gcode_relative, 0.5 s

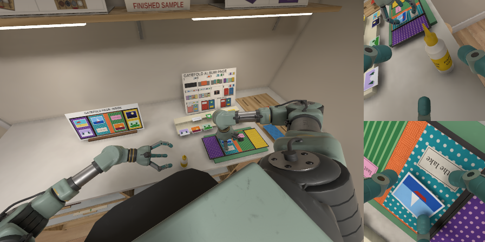R 304 -472 40, -16 -35 -92, 22 90 -38, 69, tips 0 -43 147, 35 20 147, -39 21 145. L 358 -105 120, -28 -88 -38, -96 28 6, 86, tips 0 51 146, 44 -25 147, -45 -26 147. Base. Head -29 49. Camera 91 -38 685, 58 -31 -75, -48 -88 0

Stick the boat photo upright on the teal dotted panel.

T1 G91 G1 X-2.3 Y-0.7 Z0.9 A0.0 B0.0 C0.0 S87.2
T1 M100 (thumb) 0.0 -2.2 -0.4
T1 M100 (index) 2.6 1.2 0.0
T1 M100 (middle) -0.1 2.2 0.7
T2 G91 G1 X0.4 Y0.0 Z-0.2 A0.0 B0.0 C0.0 S86.1
